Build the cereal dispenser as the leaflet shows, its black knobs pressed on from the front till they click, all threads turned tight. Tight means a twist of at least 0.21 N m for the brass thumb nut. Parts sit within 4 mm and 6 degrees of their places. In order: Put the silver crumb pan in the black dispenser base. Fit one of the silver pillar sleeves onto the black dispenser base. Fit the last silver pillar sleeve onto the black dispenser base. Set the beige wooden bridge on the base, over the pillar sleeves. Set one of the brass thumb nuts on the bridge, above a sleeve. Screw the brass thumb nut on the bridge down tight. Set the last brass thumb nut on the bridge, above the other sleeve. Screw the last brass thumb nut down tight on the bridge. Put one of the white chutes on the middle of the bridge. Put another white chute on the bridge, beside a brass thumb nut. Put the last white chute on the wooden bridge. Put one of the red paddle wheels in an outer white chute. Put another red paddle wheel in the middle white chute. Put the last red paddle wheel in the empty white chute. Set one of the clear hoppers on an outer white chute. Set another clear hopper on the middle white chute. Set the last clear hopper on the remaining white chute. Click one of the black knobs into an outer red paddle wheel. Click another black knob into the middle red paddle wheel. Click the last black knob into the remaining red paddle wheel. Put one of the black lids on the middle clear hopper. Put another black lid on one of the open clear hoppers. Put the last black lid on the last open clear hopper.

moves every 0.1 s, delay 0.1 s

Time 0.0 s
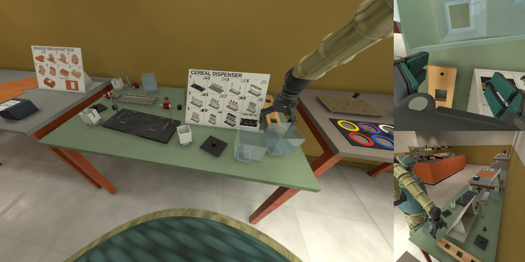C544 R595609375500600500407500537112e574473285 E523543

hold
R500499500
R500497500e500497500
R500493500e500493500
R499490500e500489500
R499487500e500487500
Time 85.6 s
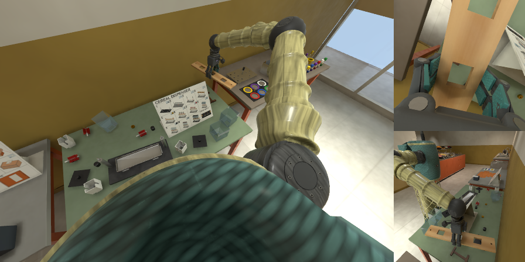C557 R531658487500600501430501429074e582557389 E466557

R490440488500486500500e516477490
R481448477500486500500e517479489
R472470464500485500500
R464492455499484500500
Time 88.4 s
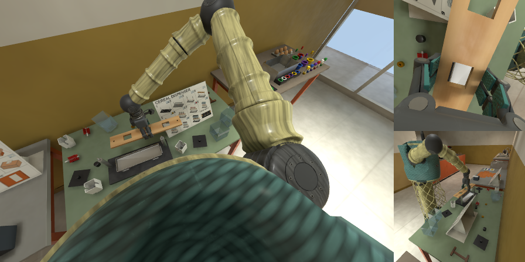C557 R422669353500600501539500408074e516542390 E466557

R464513456e450512487
R467512460e454514486
R474511468e463511487
R481511477e473510490
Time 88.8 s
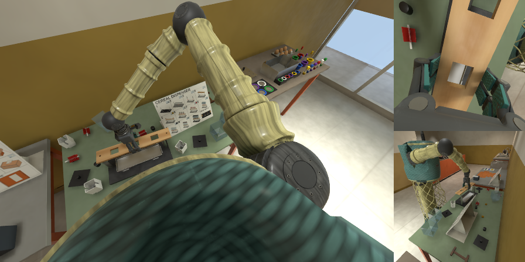C557 R407675334500600500539500408074e494547384 E466557

R489511486e483509494
R494509492e489508496
R497505497e495505498
R499501499e498502499
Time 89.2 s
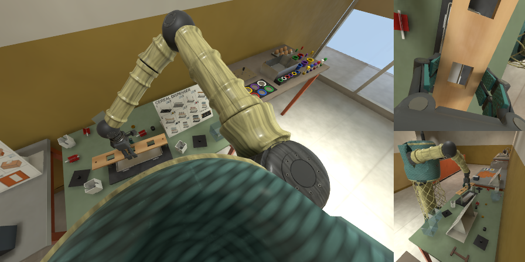C557 R402680328500600500539500408074e484551380 E466557

hold
R501499499501500500500
hold
R500499500
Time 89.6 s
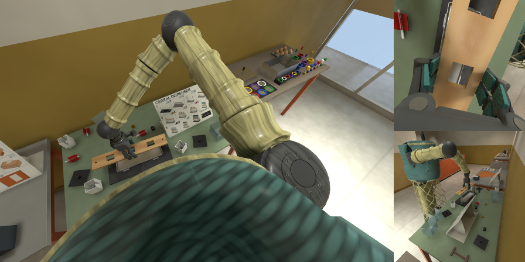C557 R402680328500600501539501408074e484551380 E466557

hold
hold
hold
R501500501
R502501502
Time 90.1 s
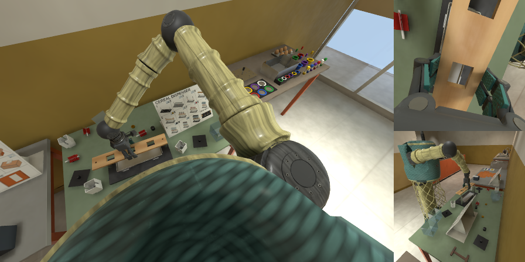C557 R402680328500600501539501408074e484551380 E466557

hold
hold
hold
R497499503
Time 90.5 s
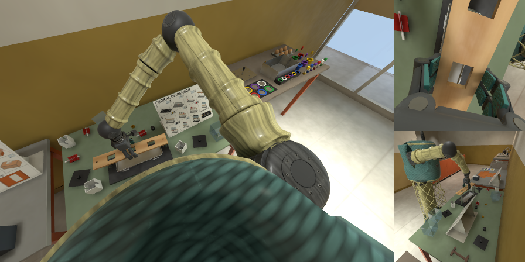C557 R403680329500600501539501408074e484551380 E466557

R495499507
R494499509
R494499509e504505503
R494499509e504505503
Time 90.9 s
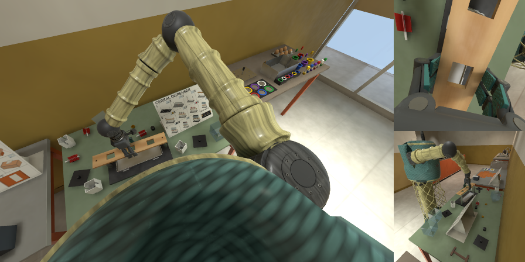C557 R401680332500600501539501408074e484551380 E466557

R495499509500499501500e502501501
R495499509e500501500
R495499509
R496499505
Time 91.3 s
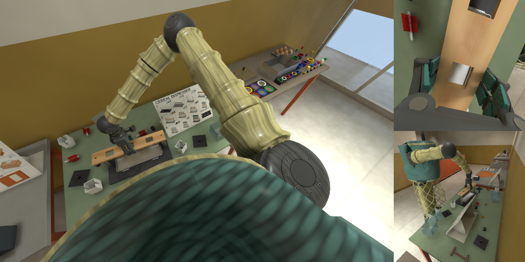C557 R399680336499600501540501408074e485553381 E466557

R499500501
hold
hold
hold
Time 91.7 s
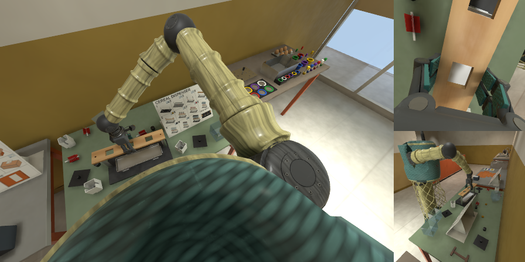C557 R398680337499600501539501408074e485553381 E466557

hold
R499499499500500499500
R499500498
R499502498
R499504499499500500500
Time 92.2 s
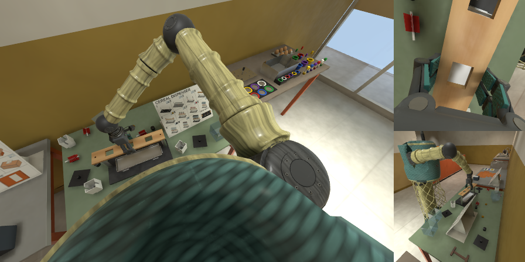C557 R397681337500600501539501408074e485553381 E466557

R500504500
R500503500
R500503500
R499503499
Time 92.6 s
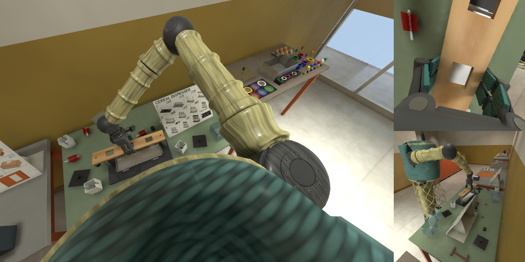C557 R397683337500600500539500408074e484555381 E466557

R500503499
R500503500
R500504500
R500504499
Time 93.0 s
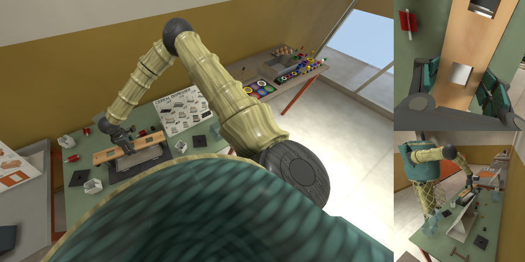C557 R397685337500600500539500408074e484556381 E466557

R500505499e500507501
R500505500e500506501
R500499500
hold
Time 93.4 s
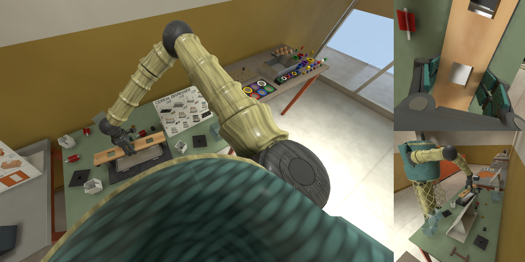C557 R397686337500600500539500408074e483558381 E466557

hold
hold
hold
hold
hold
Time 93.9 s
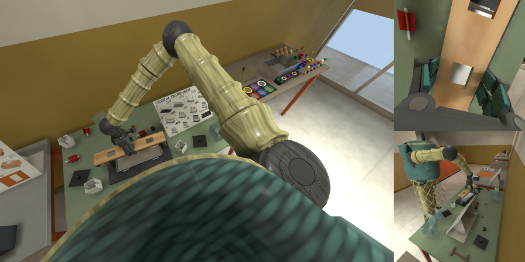C557 R397686337500600500539500408074e483557381 E466557

hold
R500497500
hold
R499498499
hold
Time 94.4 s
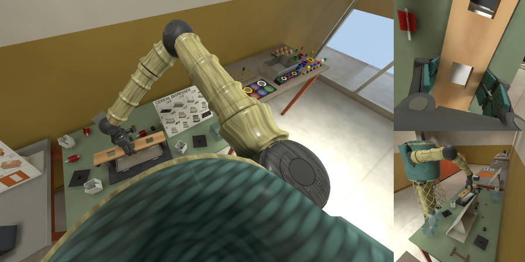C557 R397686337500600500539500408074e483557381 E466557

hold
R499500500
R499503500
R500505499
R500505499
R500499499
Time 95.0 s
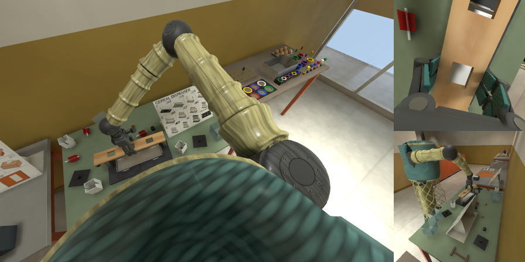C557 R397686337500600500539500408074e483557381 E466557

hold
hold
hold
hold
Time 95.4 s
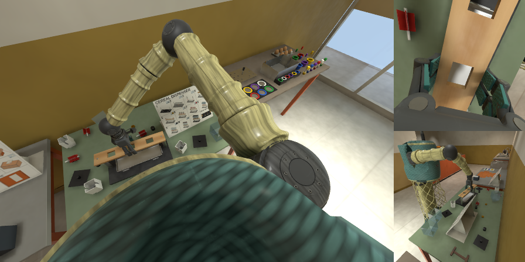C557 R397686337500600500539500408074e483557380 E466557

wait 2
R499498499
R500497500
hold
R501499500
hold
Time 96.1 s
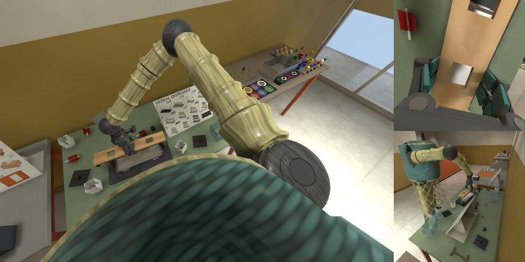C557 R397686337500600500540500408074e483556381 E466557

R501500500
R500502500
R500504499
R500505499
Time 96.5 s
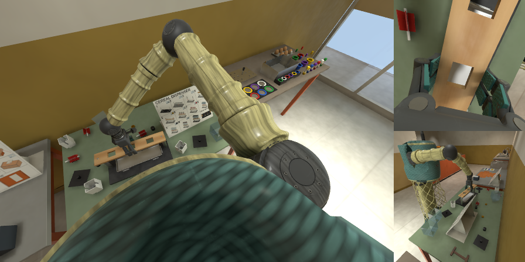C557 R397687337500600500539500408074e483557381 E466557

R500505500
R500505500
R500503500
R500502500
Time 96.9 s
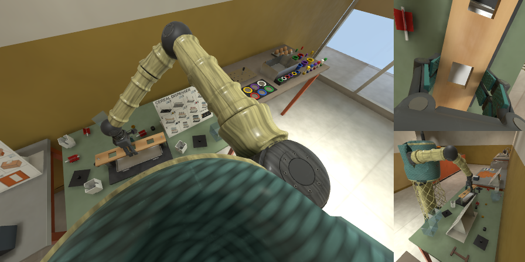C557 R398689337500600500539500408074e482558380 E466557

hold
hold
R500499500
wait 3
R500500499500500500517
hold
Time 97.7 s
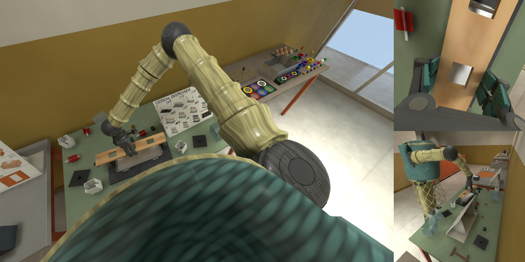C557 R398689337500600500539500408074e482558380 E466557

hold
hold
hold
hold
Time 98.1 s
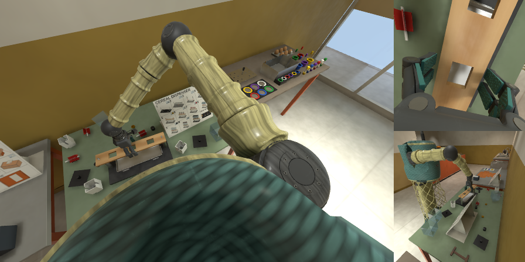C557 R398689337500600500540500408092e482558380 E466557

R500487501
R498475505500502500500
R491473521500513500500e510487503
R485481537500526500500e511497505
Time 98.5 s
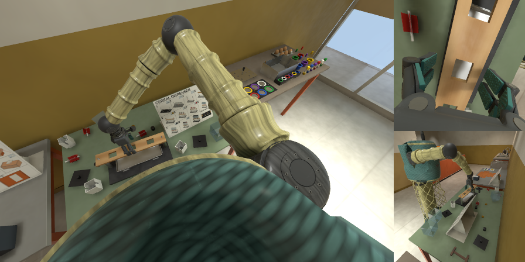C557 R397682339500600500536500407092e483554380 E466557

R481493546500533500500e505503503
R480502547500536500460e499508501
R481508544500537500500e496512500
R482510540500537500500e495512499
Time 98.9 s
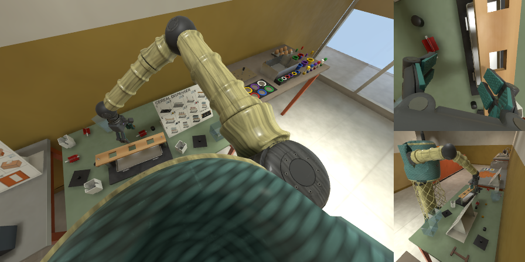C557 R389680359500600499486499401086e486555382 E466557

R483511539501537500500e493513498
R484511539501536500500e491513497
R484513538501537500500e490515496
R483514537501537501500e487517495
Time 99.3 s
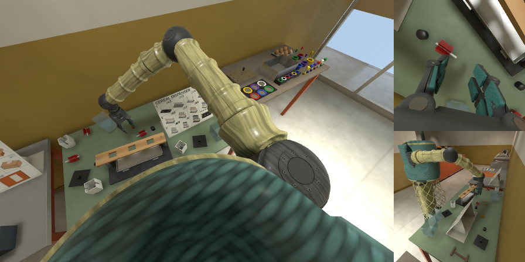C557 R382685376500600498435499424052e483561381 E466557

R483517538501536500500e486520493
R483519540501536500500e483523491
R483525541501536500500
R482529539501534500500e479538486
